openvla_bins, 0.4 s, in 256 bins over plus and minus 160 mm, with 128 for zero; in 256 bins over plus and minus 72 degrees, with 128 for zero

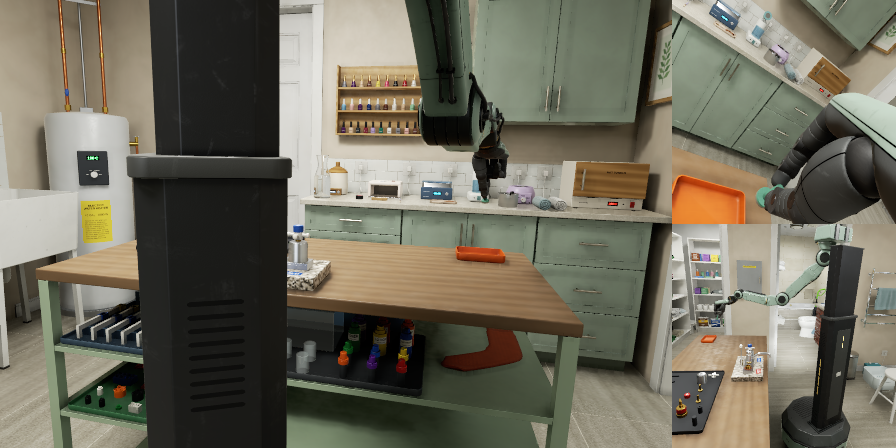R 423 -97 1225, 14 90 41, 52 -42 74, 0, tips 20 44 149, 22 67 150, 8 54 76, -13 51 68. Base. Camera 1143, 2 -99 -17

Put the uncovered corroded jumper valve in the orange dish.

113 122 175 130 120 125 0 128 128 128 128 128 128 128 128 128 128 128 128 128 128 128
